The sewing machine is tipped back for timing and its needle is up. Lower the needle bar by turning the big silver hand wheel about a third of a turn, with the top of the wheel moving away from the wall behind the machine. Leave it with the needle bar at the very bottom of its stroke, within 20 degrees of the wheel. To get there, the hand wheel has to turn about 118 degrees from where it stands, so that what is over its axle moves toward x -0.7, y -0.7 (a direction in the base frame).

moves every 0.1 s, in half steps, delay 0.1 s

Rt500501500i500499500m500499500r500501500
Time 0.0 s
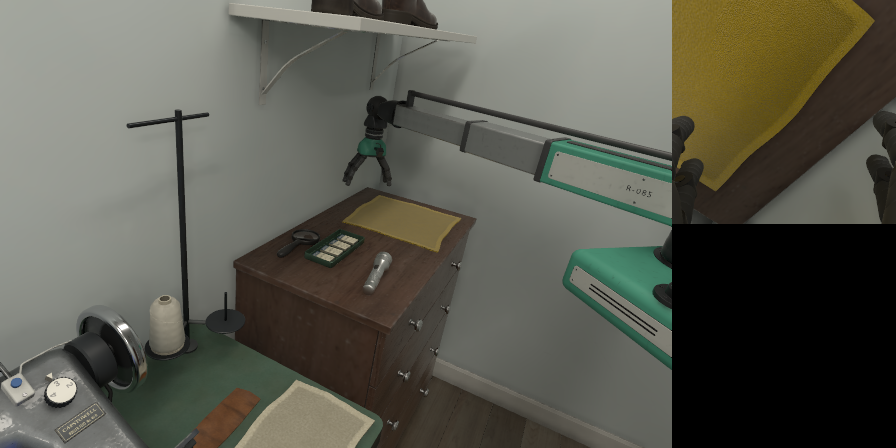C524 R540621607500600500404500474126t518426647i518574647m482574647r482426647e555559588

R497500489t500509500i500491500m500491500r500509500
R492500471502498501500t500512500i500488500m500488500r500512500
R486500449503494502500t500511500i500489500m500489500r500511500
R483500431504492500500t500507499i500490499m500490499r500510499
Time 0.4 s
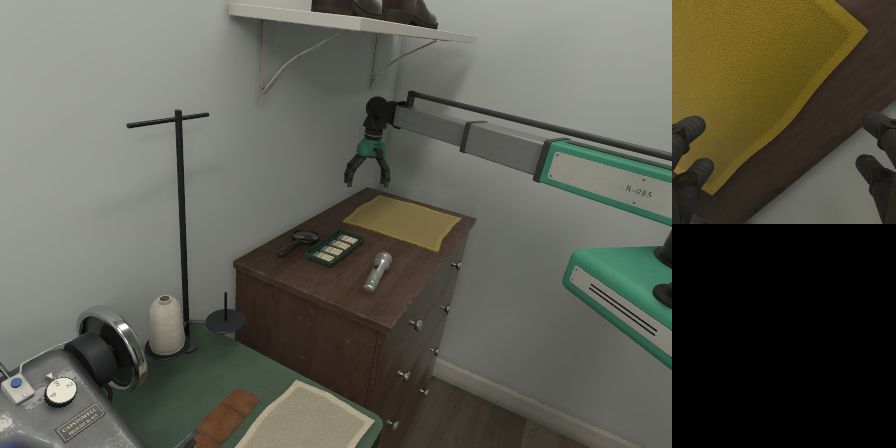C524 R539621603500600501404500473111t518437647i518563647m482563647r482437647e555559585

R481500416504492500500t500506500i500489500m500489500r500511500
R476500406503492502500t500505500i500489500m500489500r500511500
R473500402503492502500t500506500i500488500m500488500r500512500
R471500401506490501500t500507500i500489500m500489500r500511500
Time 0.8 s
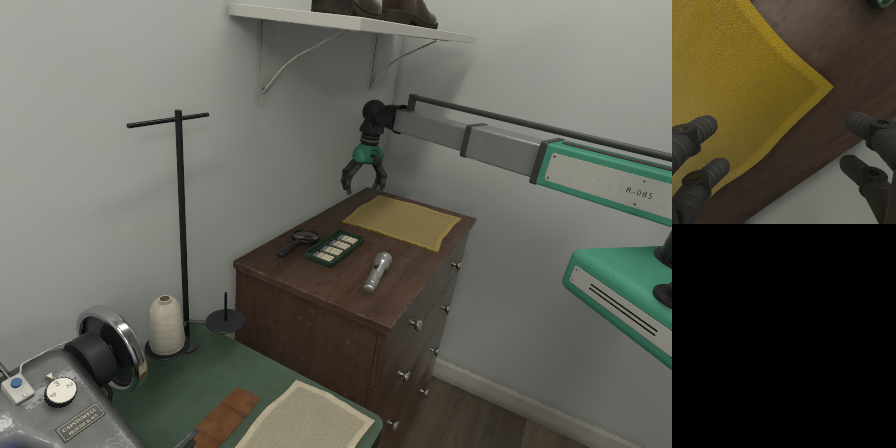C524 R534621584498600504406500467090t518444647i518550647m482550647r482450647e552559566

R470500400506490501500t500508500i500489500m500489500r500511500
R470500400503490502500t500509500i500495500m500495500r500505500
R469500401503490502500t500509500i500496500m500496500r500504500
R469500401505490503500t500509500
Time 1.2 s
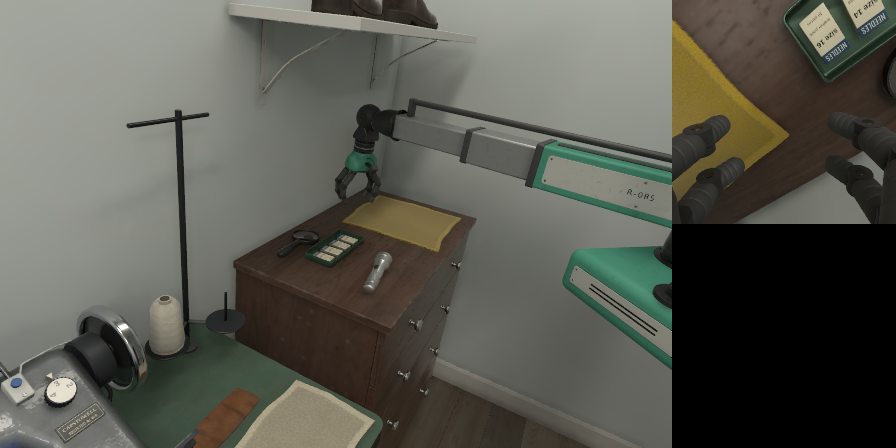C524 R527620562497600508409501459069t518455647i518540647m482540647r482460647e548559544

R469498401505492503500t500507499i500484497m500484497r500516497
R468498403503492502500t500503500i500499500m500499500r500501500
R467498405502490504500
R466500402504490505500
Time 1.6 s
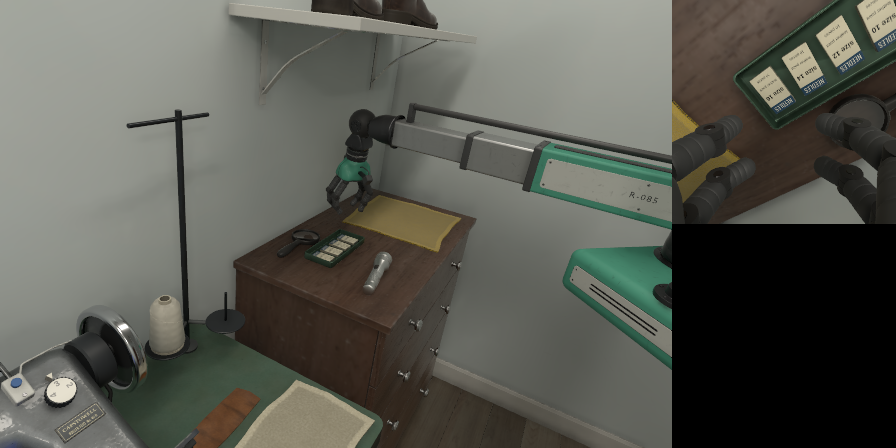C524 R520620540495599512412501453055t518462646i518533646m482533646r482467646e544559522

R466498402505490503500
R465498404503490502500
R465498404503490502500
R463498403504490505500
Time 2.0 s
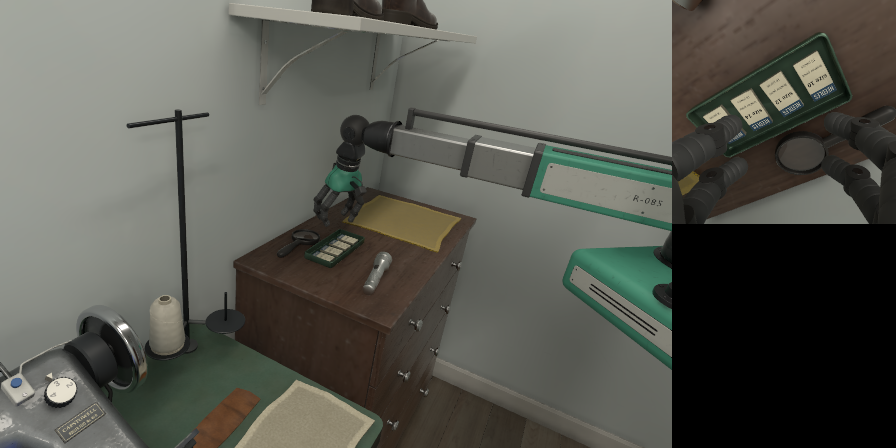C524 R512620519491599515415501447059t518462647i518537647m482537647r482463647e540559501

R460498403504490505500
R462498404502490504500
R462498404502492504500
R460498403505492503500
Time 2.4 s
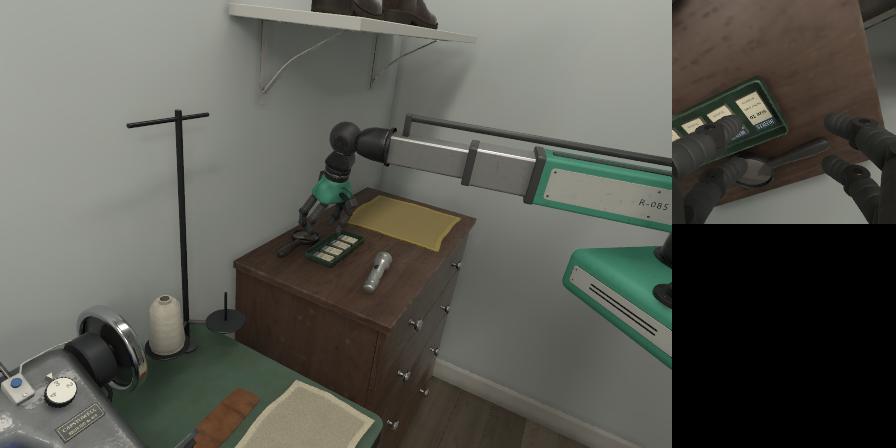C524 R503619497487598517420500440059t518462647i518537647m482537647r482463647e535559481

R458498404505490503500
R458498404502490504500
R459498405502490504500
R459498405502490504500
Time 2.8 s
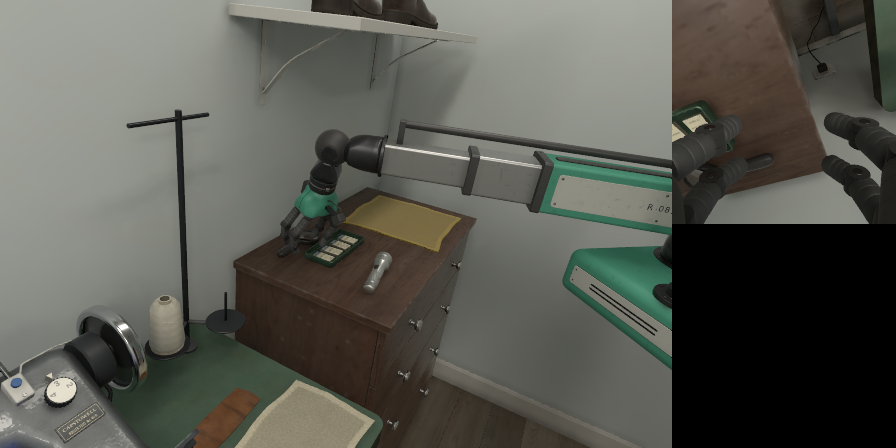C524 R494618476484597520424500435059t518462647i518537647m482537647r482463647e529559461

R457498406502490504500
R457498406504490505500
R457498406504490505500
R457496406502490504500
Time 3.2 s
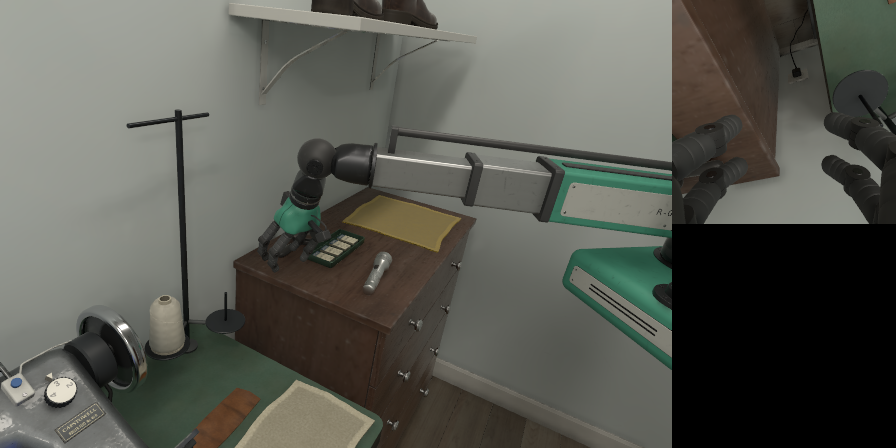C524 R484618455479595521429500429059t518462647i518537647m482537647r482463647e523559442

R455496405502492504500
R455496405504490505500
R454498406504490505500
R454498406501490505500
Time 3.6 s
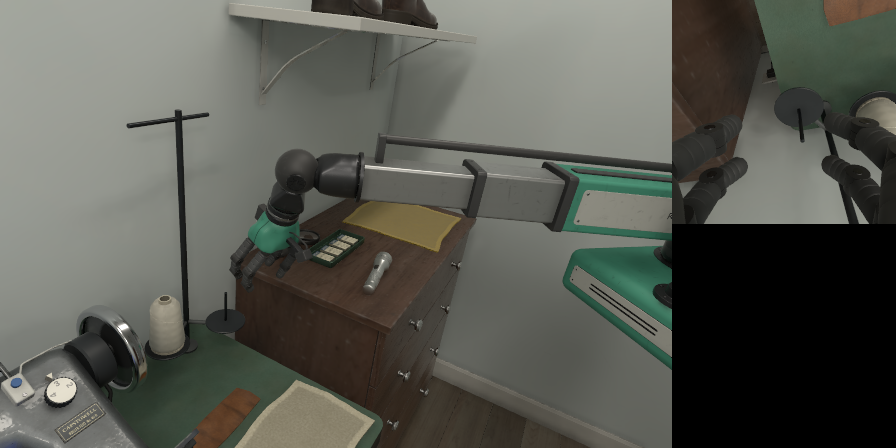C524 R474617434475594523435501424059t518462647i518537647m482537647r482463647e515559423

R452496405501490505500
R452494405502490504500
R452496405502490504500
R452496405502490504500
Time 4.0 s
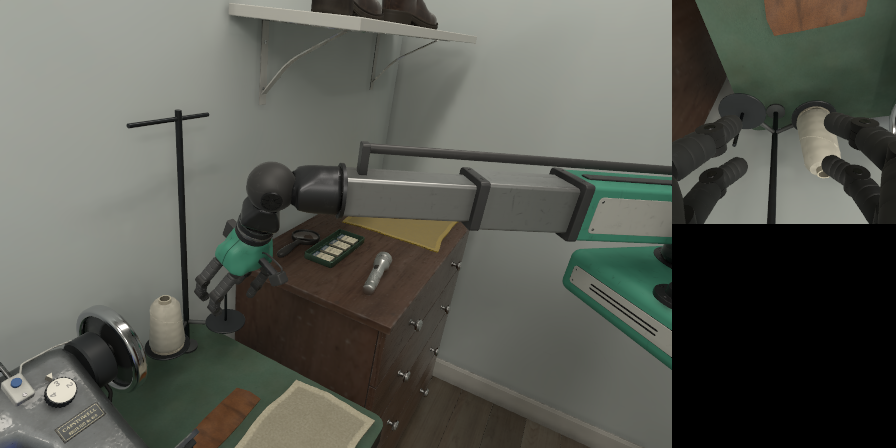C524 R463616413470593523440500420059t518462647i518537647m482537647r482463647e508559404

R451496407504490505500
R450496406503490507500
R454496411501492505500
R458496418502492504500
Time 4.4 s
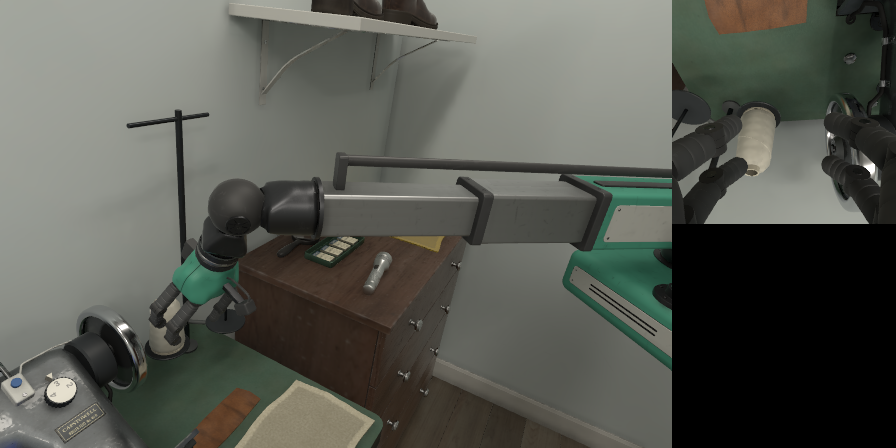C524 R452615392465591523446500416059t518462647i518537647m482537647r482463647e499559386

R465496434501492503500
R474498451501494503500
R484498472
hold
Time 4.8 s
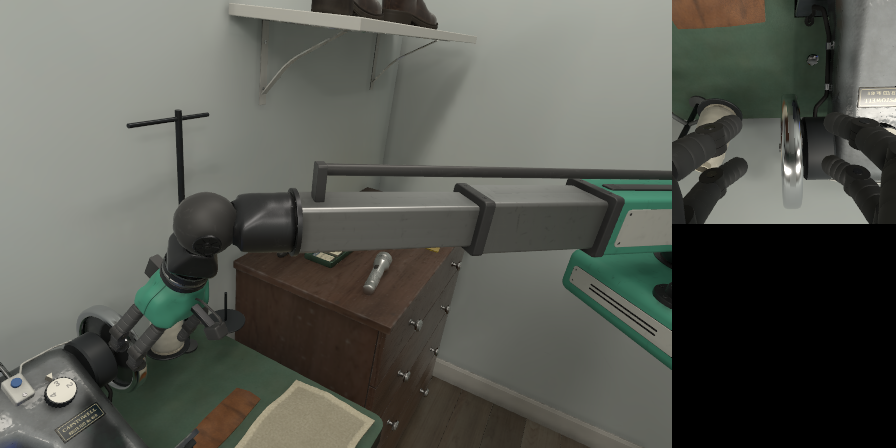C524 R445614378462590522450500413059t518462647i518537647m482537647r482463647e493559373

hold
R500500500
hold
hold
hold
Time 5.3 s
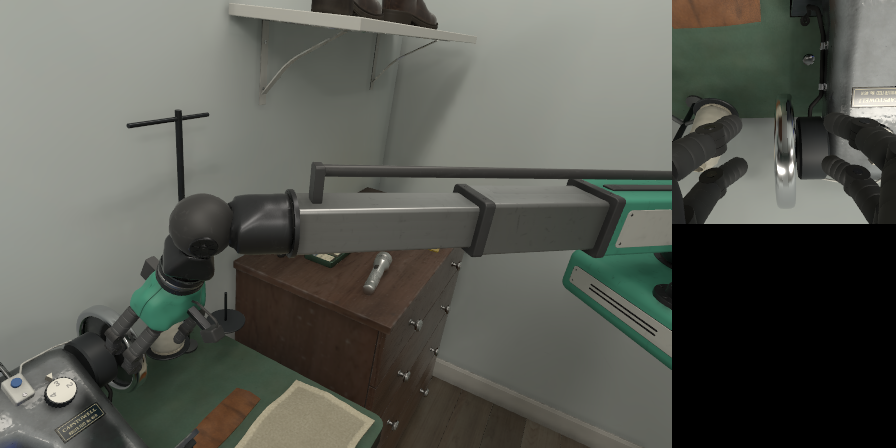C524 R445614378462590522450500413059t518462647i518537647m482537647r482463647e492559371

hold
R485498510501500503500t500505500i500495500m500495500r500505500
R467494520502500504500i500497500m500497500r500503500
R450494528503500507500t500510498i500485497m500485497r500515497
R436492536505500508500t500503500i500497500m500497500r500503500
R429490543505502508500t500504500i500495500m500495500r500505500
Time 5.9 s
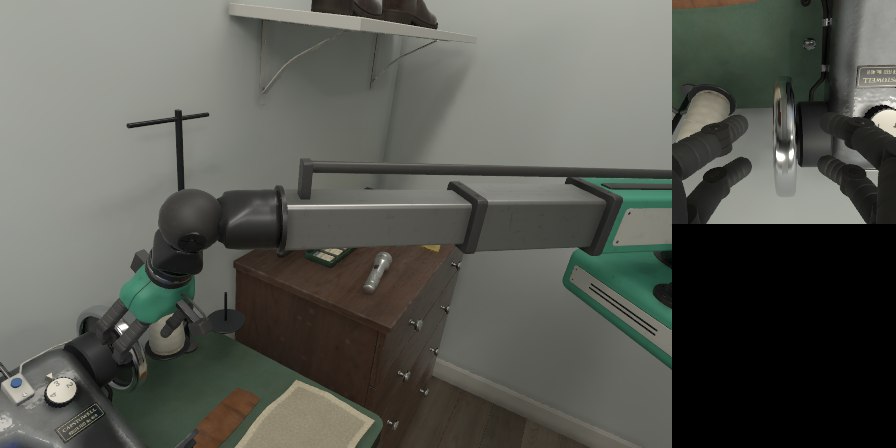C524 R438613381459588523450500413048t518468646i518532646m482532646r482468646e487559374

R426492544505502508500t500508499i500488498m500488498r500512498
R430496542t500523493i500468488m500468488r500532488
R435500538500500500500t500504499i500494499m500494499r500506499
R441504535498500496500t500493502i500510503m500512503r500488503
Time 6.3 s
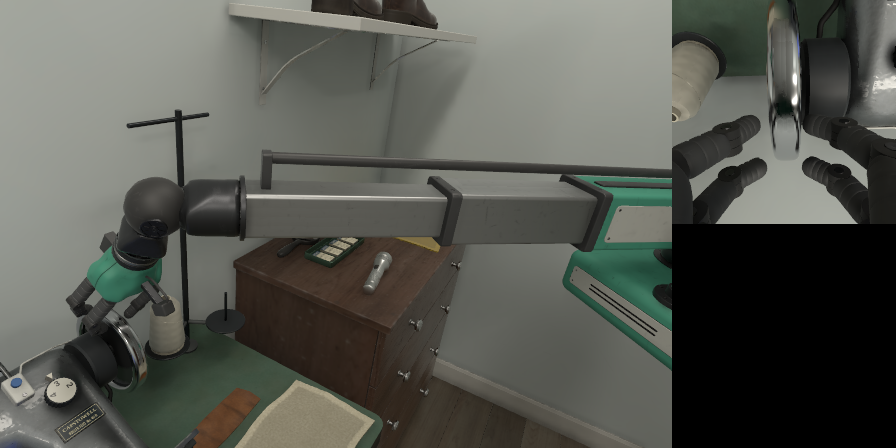C524 R422612391456586526450500414021t518480644i518518644m482515643r482485643e474559380

R449508534495500492500t500489503i500514504m500519506r500481506
R458514526493500489500t500494502m500511503r500489503
R465516519492502486500i500503501
R471516517492502483500
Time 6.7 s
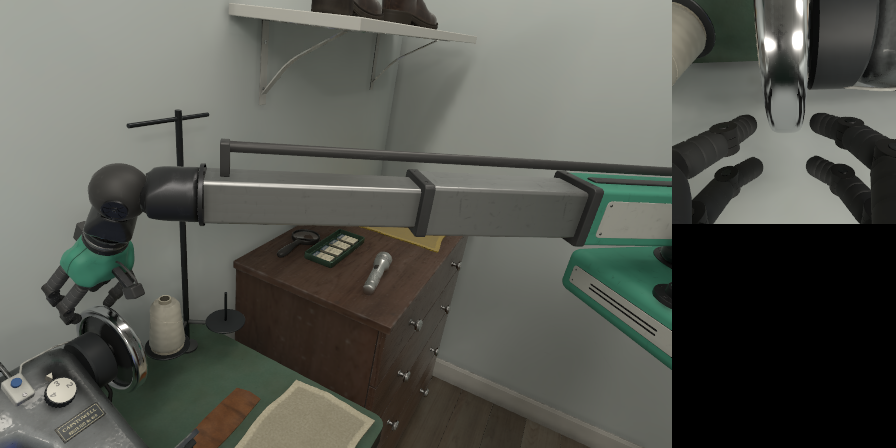C524 R411614398461589523450500414040t518472646i518528647m482526646r482474646e460559388

R477514514490500485500t500501500i500498500
R485512510491500488500
R490508505495500490500
hold
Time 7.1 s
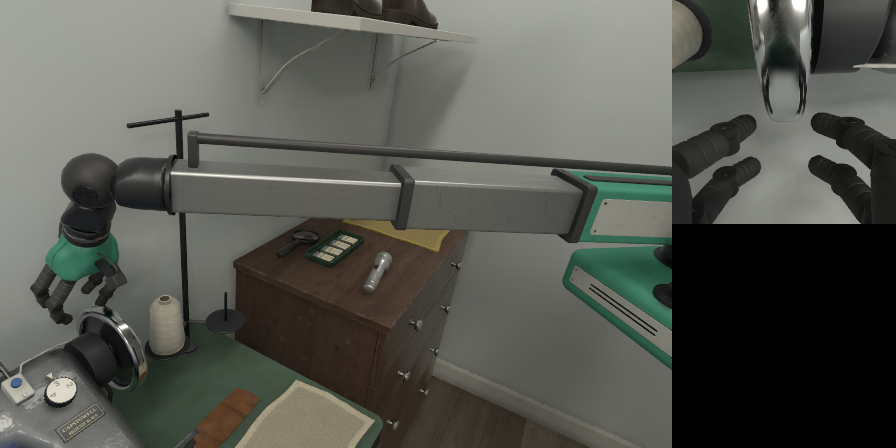C524 R406617401471594517449500414039t518473647i518528647m482527647r482473647e449559394

R500502500498500499500
R502500501
hold
hold
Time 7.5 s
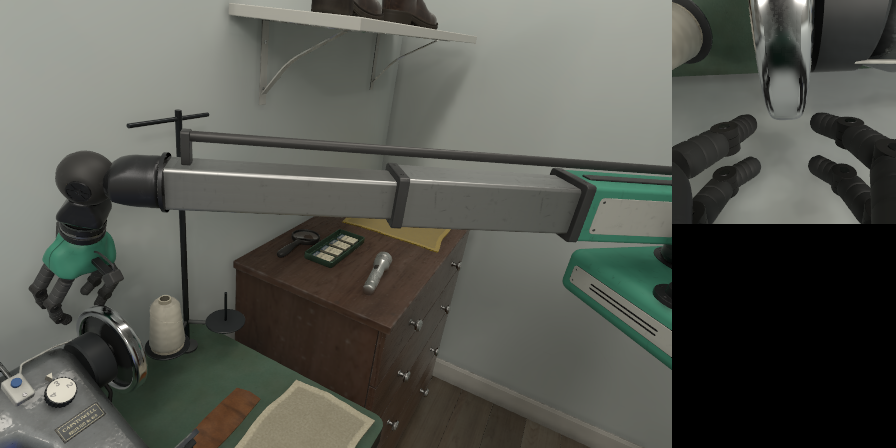C524 R406618401474595515449500414038t518473647i518527647m482527647r482473647e447559395

R500510500e499510497
R500526500e499528497
R498542499e498538499
R498548499e498544499
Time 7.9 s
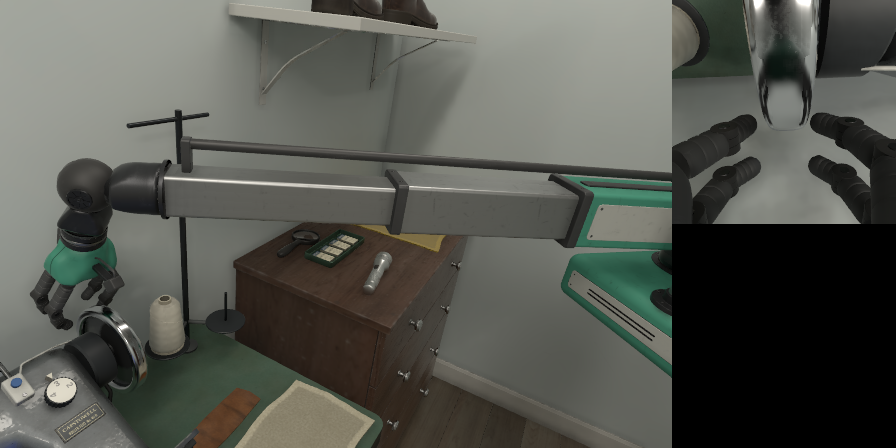C524 R406621401474595515449500414038t518473647i518527647m482527647r482473647e447562395

R500546500e498544499
R500534500e501536498
R500516500e501516498
hold
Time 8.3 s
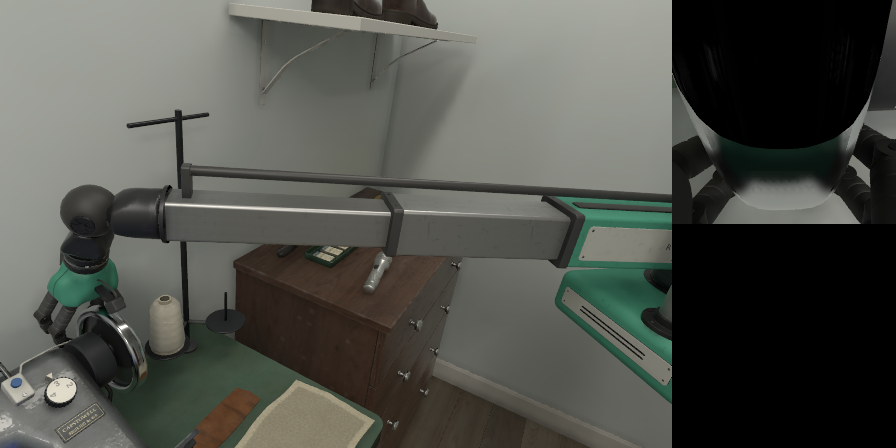C524 R405630401474595516449500414038t518473647i518527647m482527647r482473647e447571395

hold
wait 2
Rt500508500i500491500m500492500r500508500
Rt500512500i500487500m500488500r500512500
Rt500509500i500491499m500491500r500509500
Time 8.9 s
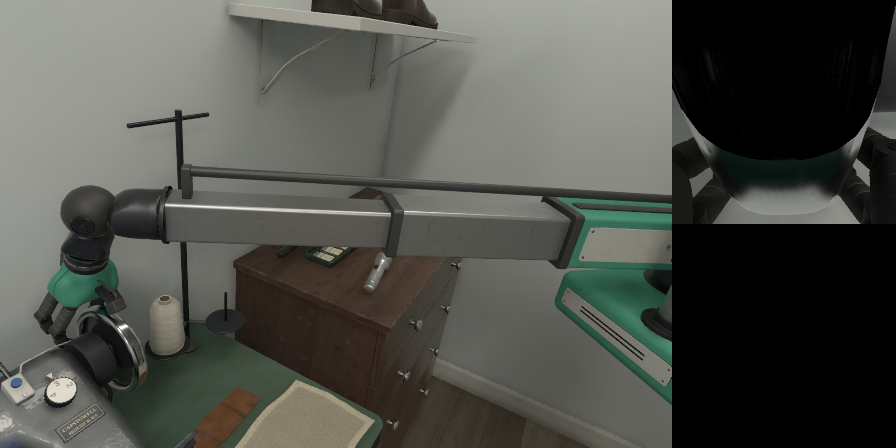C524 R406630401474595516449500414035t518475647i518526647m482525647r482475647e447571395

Rt500509497i500486495m500487496r500513496
Rt500517491i500472486m500475487r500525487
Rt500526485i500460475m500464477r500535477
R503496499502500504500t500529483i500456471m500469478r500531478
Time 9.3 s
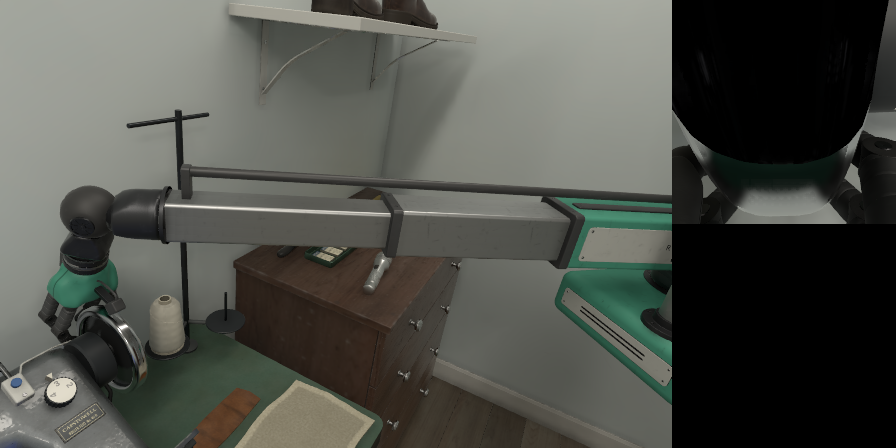C524 R405630401474595515449500414017t518485646i518517646m482507642r482493642e446571395

R505490499507500511500t500529482i500456470
R507484497510500518500t500531482i500454469m500469479r500531479
R509476496514500523500
R513470494517500527500m500469478
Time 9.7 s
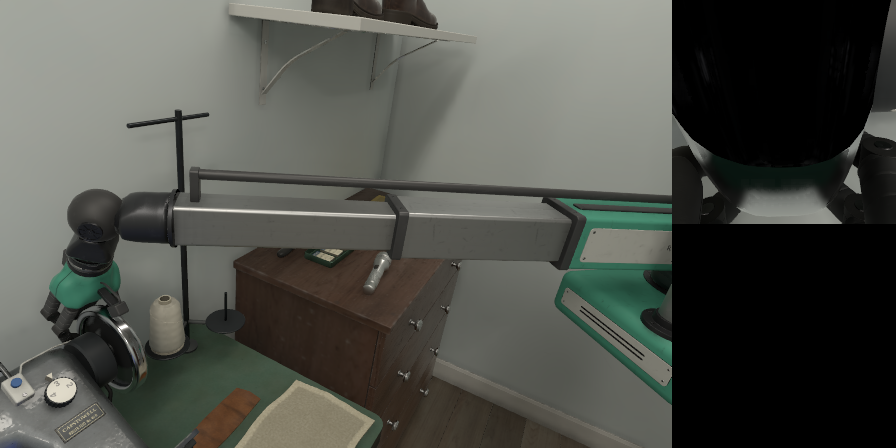C524 R406628401466592520449500414015t518486645i518517646m482505641r482495640e451571392

R517466492517500527500
R522464487515500525500
R525466485513500524500
R529468483513500522500
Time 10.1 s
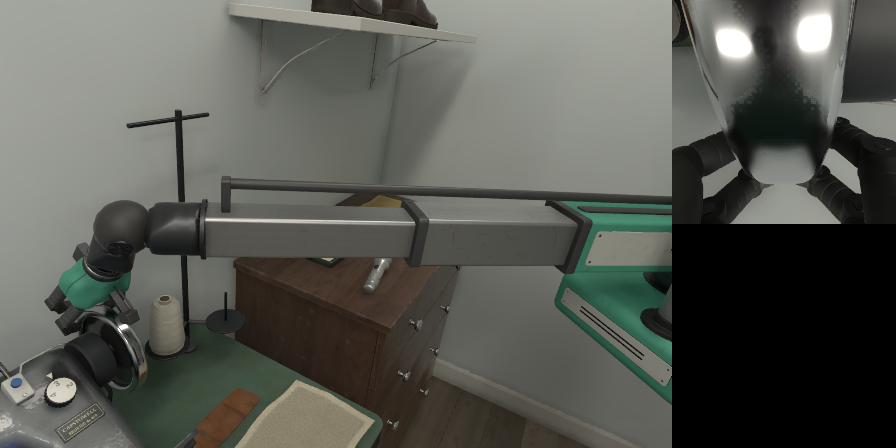C524 R407621400448580530449500414015t518486645i518517646m482504641r482495641e464571385

R533472480511502516500
R536476480509502512500
R537482478507500511500
R540486477505500508500
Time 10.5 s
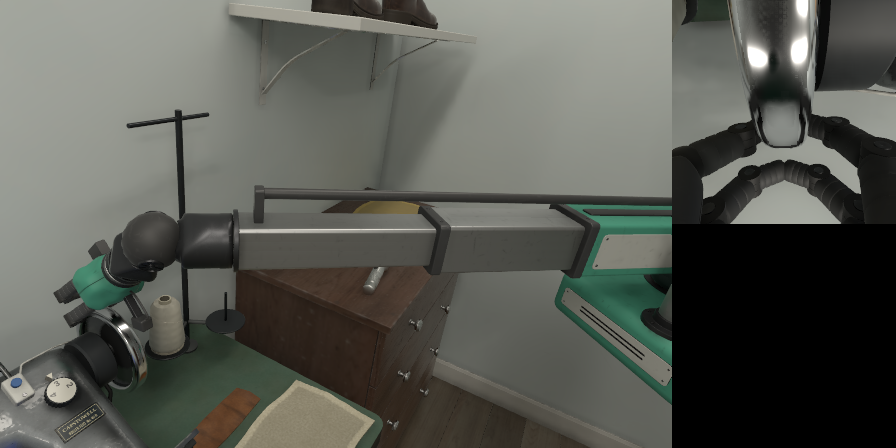C524 R413614397438569537449500414015t517486645i518517646m482504641r482495641e475571379

R540492477502500504500
R537498478502500501500
R535504477
R531508479498500496500
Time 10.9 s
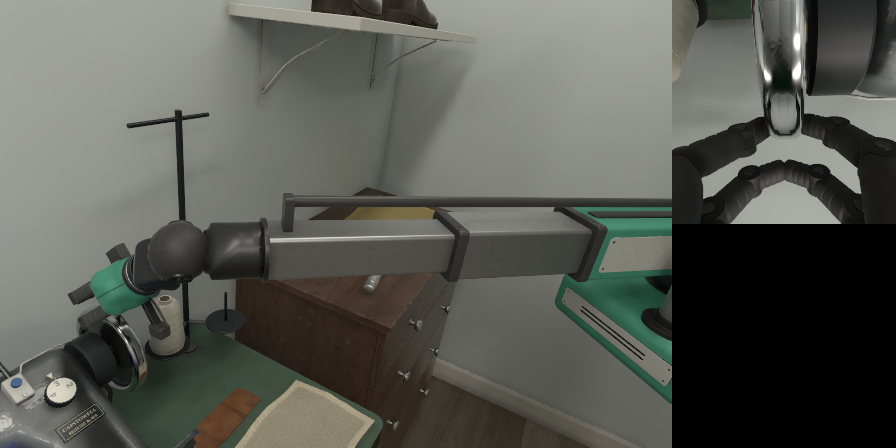C524 R420611392434564539449500414015t517486645i518517646m482504641r482495641e485571375

R527510483
R520510486496500495500
R513510489
R509508494499500495500
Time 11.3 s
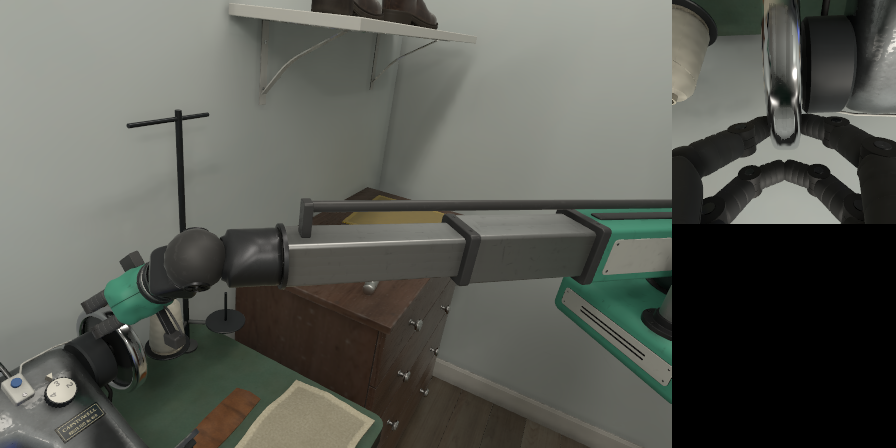C524 R426612389435566538449500414015t518486645i518517646m482504641r482495641e490571372

hold
hold
R498504499
Ri499454469r500532478
Rt501518491i499471486m500481489r500519489
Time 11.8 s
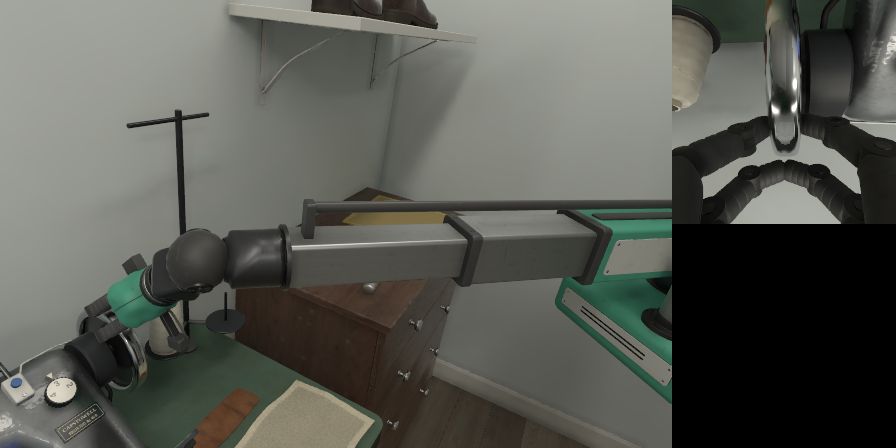C524 R427612388436567538449500414015t518486645i518517646m482505641r482495641e490571372

Rt500502499i500497499m500498499r500502499
Rt500499500i500501500m500501500r500499500
Rt500498500i500502500m500502500r500498500
Rt500497500i500503500m500502500r500497500
Rt500496500i500504500m500508501r500493501
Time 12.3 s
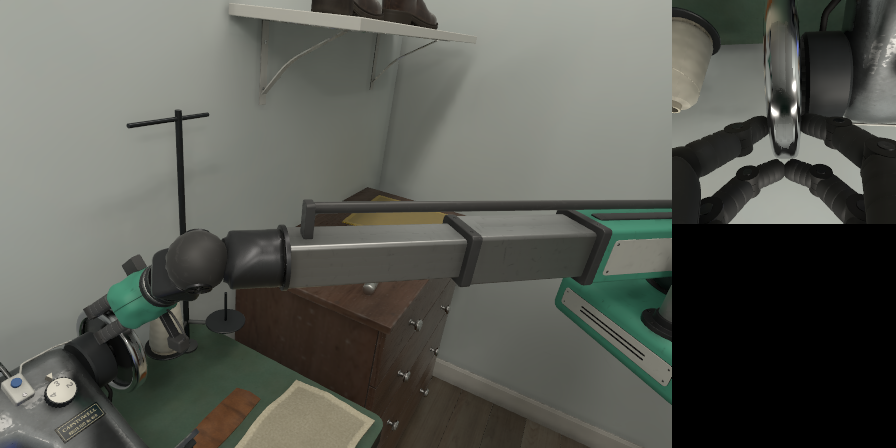C524 R427613388437568538449500414020t518483645i518519646m482507642r482493642e490571372

Rt500494501m500511503r500489503
Rt501497501m500511503r500489503
R505498496t501493501i500506500m500514503r500486503
R515496490501500503500t500490500i500510500m500515502r500485502
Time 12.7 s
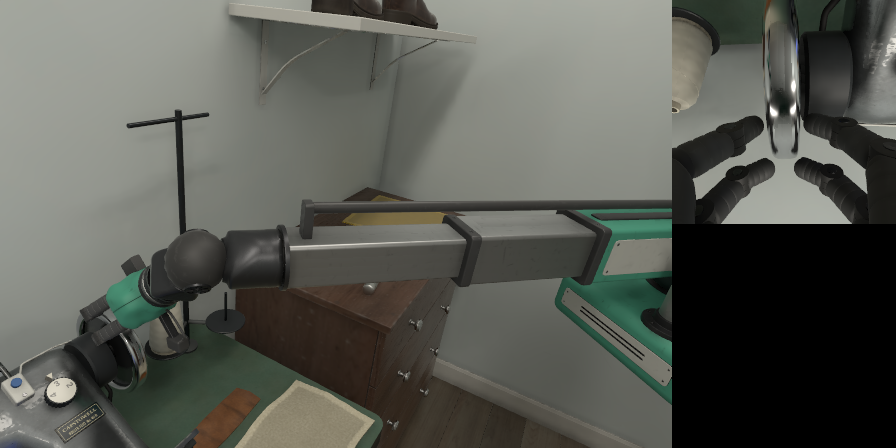C524 R427613388437568538449500414029t518478646i518523646m482517644r482483644e490571372

R529492483501500505500t500491500m500512501r500488501
R543488475503500507500
R551486470505500508500m500504500
R554486469505500508500t500499500
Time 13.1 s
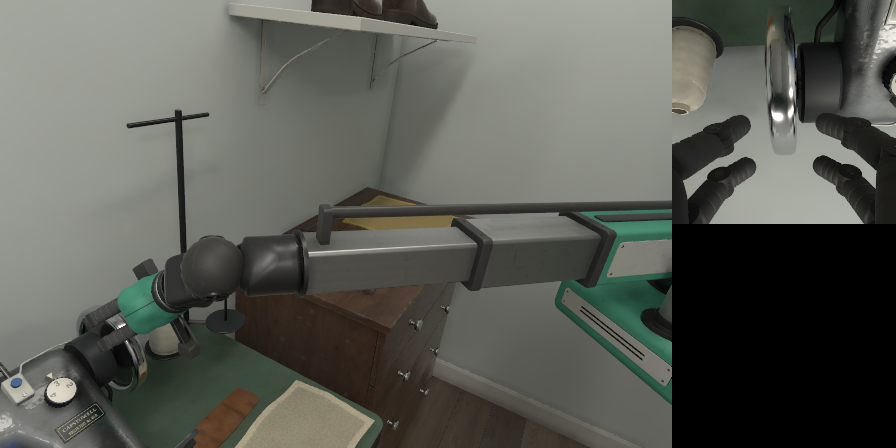C524 R433611384434565539449500414048t518468646i518532646m482531646r482469646e497571368

R555486468505500508500
R555484468505502508500
R548486471505500508500
R536490480504500505500
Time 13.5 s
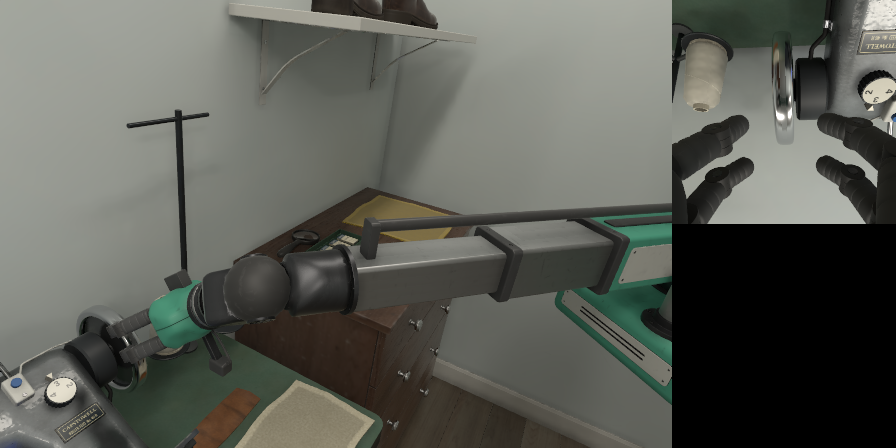C524 R445608377431559541449500414049t518467646i518532646m482533646r482468646e511571361

R522494487502500504500r500499500
R509498494
hold
hold
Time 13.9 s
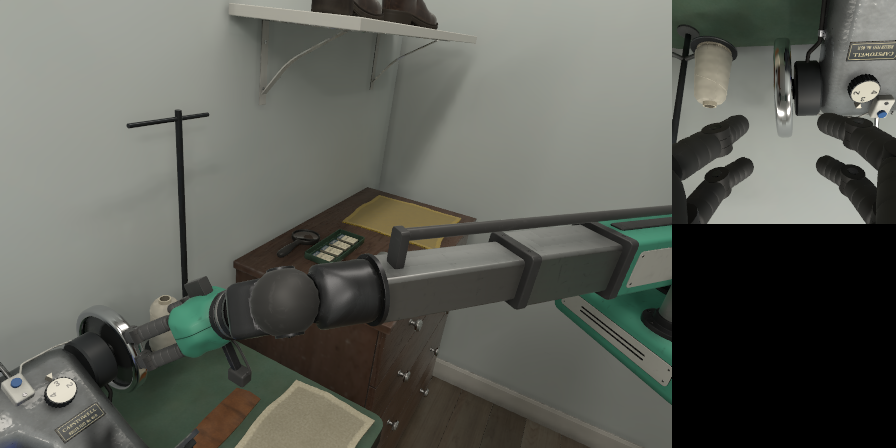C524 R451606374429557542449500414049t518467646i518532646m482533646r482467646e517571358

R486502508498500499500t500504500i500496500m500496500r500504500
R471506517
R456510527498500496500t500504500i500496500m500496500r500504500
R444510531497500493500t500503499i500495499m500495499r500505499
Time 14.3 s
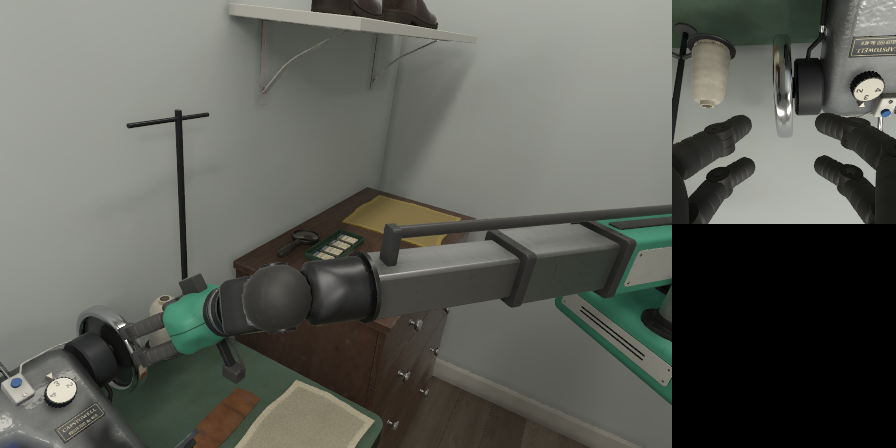C524 R447607376429557542449500414044t518470646i518530646m482530646r482470646e514572360

R436510536497500493500t500514496i500480494m500480494r500520494
R434512539497500493500t500504499i500494499m500494499r500506499
R437512539497500493500t500513497i500483495m500483495r500517495
R440510536496500495500t500493503i500510504m500510504r500490504
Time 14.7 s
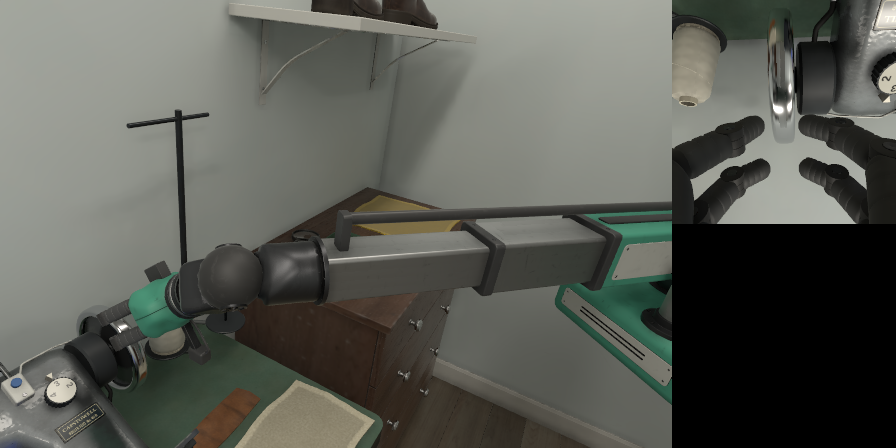C524 R434609384432562540449500414021t518480644i518517643m482517643r482483643e499571367

R453508527498500496500i500511503m500510503r500490503
R468506522498500496500i500513503
R484504511i500506501
R495500504i500502501
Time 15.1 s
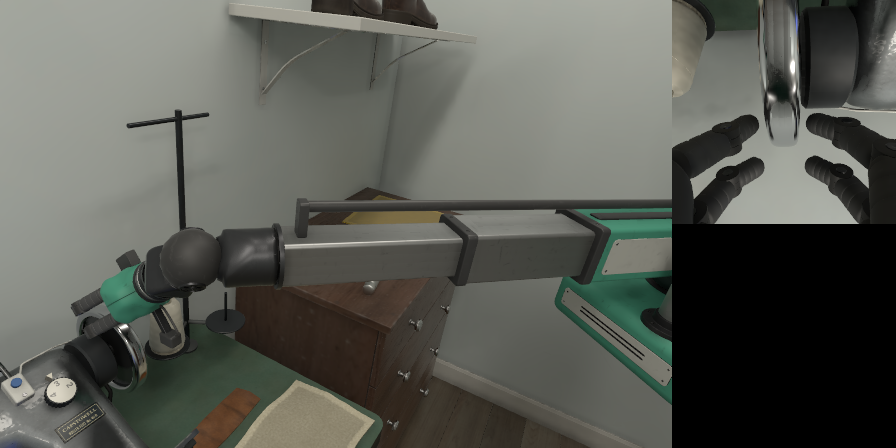C524 R424611390435565539449500414036t518474647i518526646m482525646r482475646e488571373

hold
Rt500505500i500496500m500497501r500504501
Rt500513499i500487499m500489500r500511500
Rt500512500i500487500m500488500r500512500
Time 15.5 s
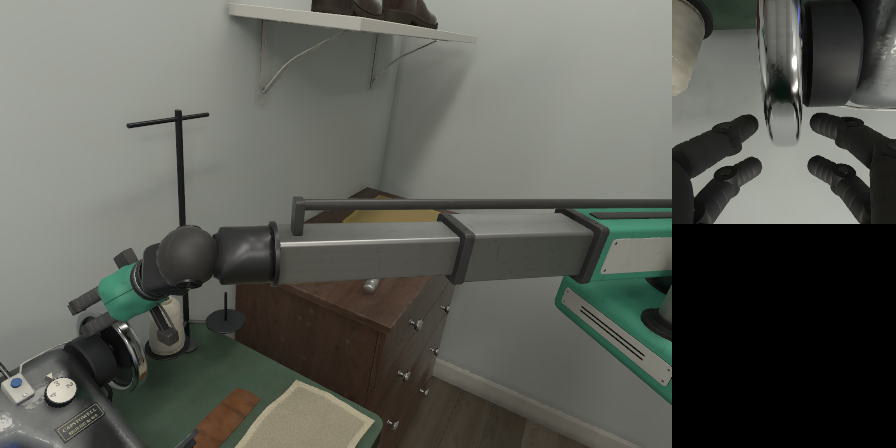C524 R423611391435565539449500414034t518476647i518526647m482525647r482475647e487571373

Rt500505499i500492498m500493498r500507498
Rt500514494i500479491m500479491r500521491
Rt500524487i500466481m500468482r500532482
Rt500529483i500459474m500465477r500535477
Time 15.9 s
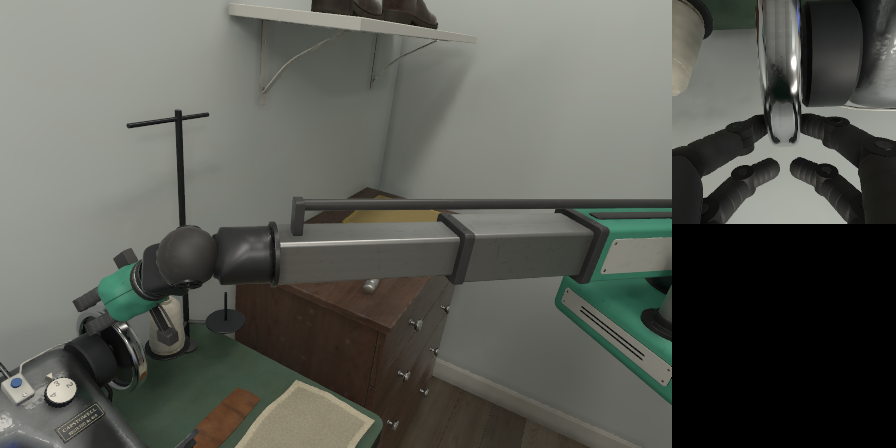C524 R423611391435565539449500414017t518484646i518517646m482507642r482493642e487571373

R507500497t500531481i500457471m500470478r500530478
R511500493t500533480i500455469m500468477r500532477
R516502489499500497500
R518504490498500496500
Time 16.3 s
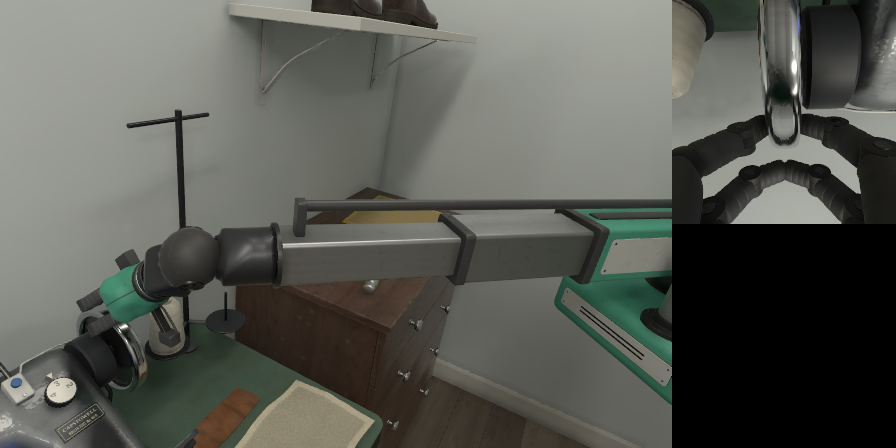C524 R424612390435565539449500414015t518485645i518516646m482505641r482496641e488571373

R518506490498500496500
R515506490498500496500
R511504493
hold
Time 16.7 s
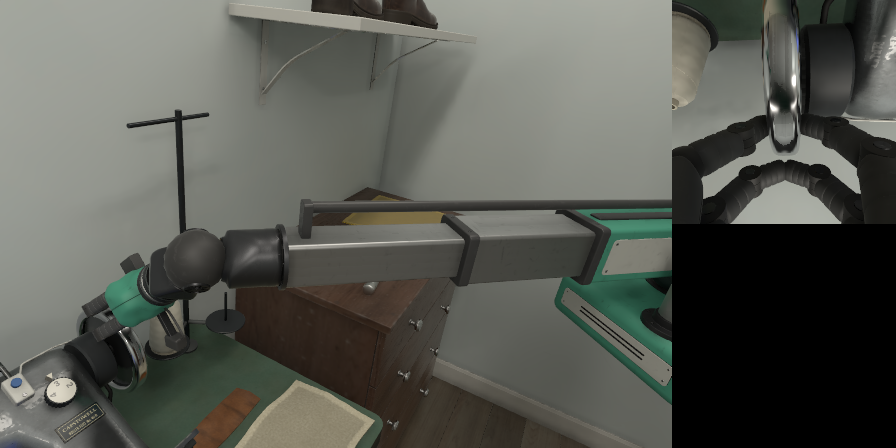C524 R427613388436567538449500414015t518485645i518516646m482505641r482496641e490571372

R505502496
hold
Rt500525487i500464479m500475484r500525484
Rt500509497i500486495m500491496r500509496
Rt500499500i500501500m500501500r500499500
Rt500498500i500502500m500502500r500498500
Rt500497500i500503500m500502500r500498500
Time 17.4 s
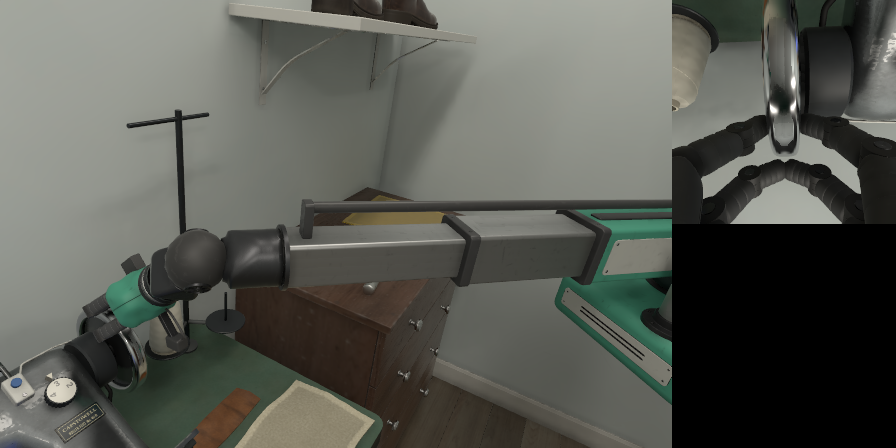C524 R427613388436567538449500414018t518484646i518517646m482506642r482494642e490571372

Rt500497500i500503500m500503500r500497500
Rt500495500i500504500m500509502r500490502
Rt500497500m500511503r500488503
Rm500511503r500489503
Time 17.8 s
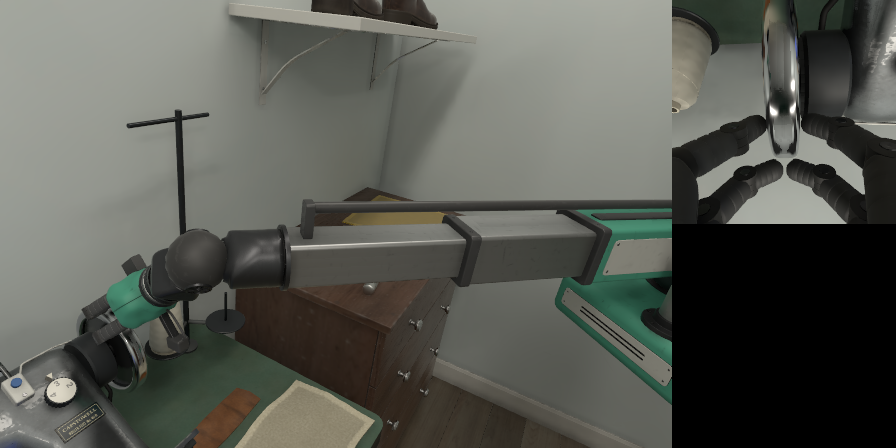C524 R427613388436567538449500414026t518479646i518521646m482511642r482490642e490571372

Rt500499500m500507502r500493502
R501500498t500495501i500504501m500509502r500492502
R511498493502500501500t500489500i500510500m500513501r500487501
R523494486502500504500m500511501r500489501
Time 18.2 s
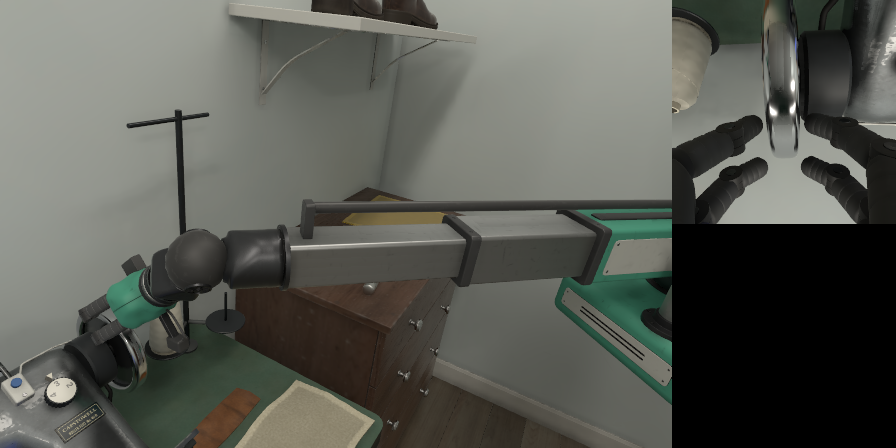C524 R427613388436567538449500414031t518476646i518524646m482522646r482478646e490571372

R537490478503500507500
R547488473503500507500
R554486469505500508500
R555484468505500508500
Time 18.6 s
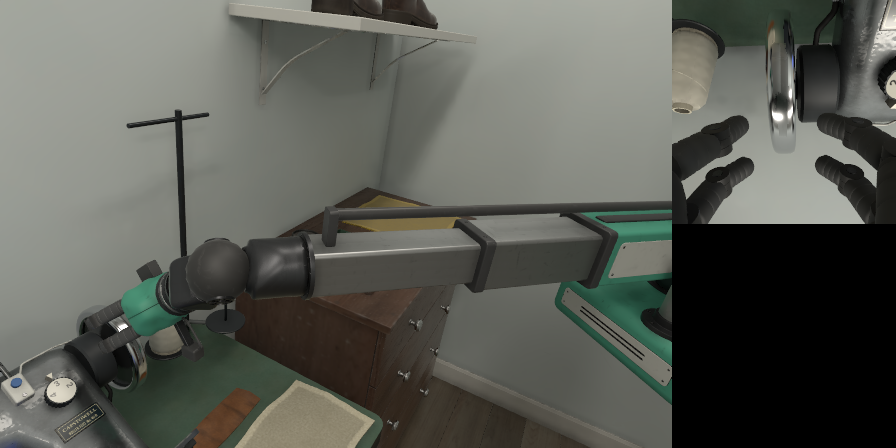C524 R435611383434564539449500414050t518467646i518532646m482532647r482468647e499571367

R555484468505500508500
R551486470505500508500
R541488476503500507500
R529492483502500504500
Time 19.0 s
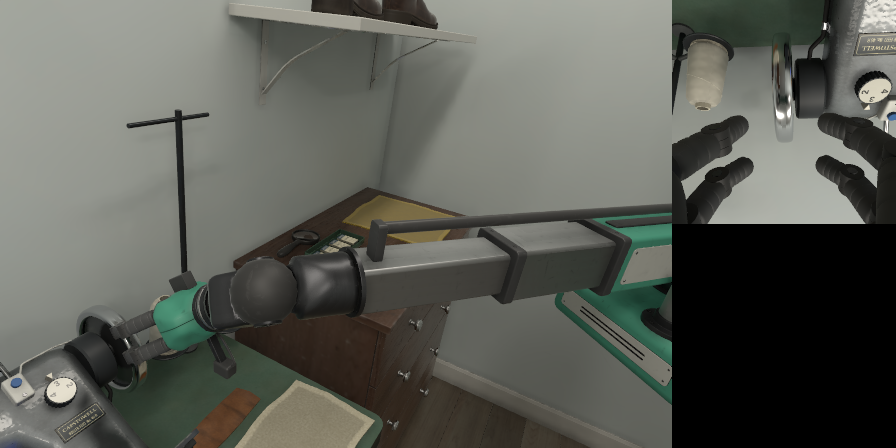C524 R447607376430559541449500414050t518467646i518533646m482533647r482467647e513571360

R515496490
hold
hold
hold
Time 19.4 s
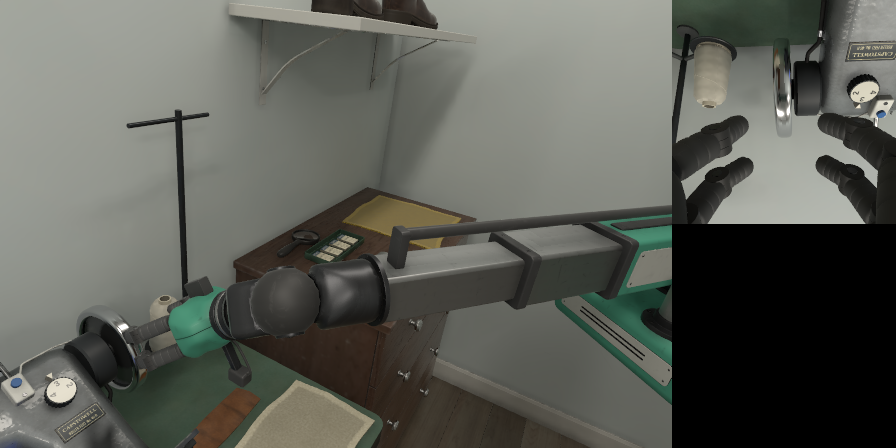C524 R451606374429557542449500414050t518467646i518533646m482533647r482467647e517571358

R500500500
hold
hold
hold
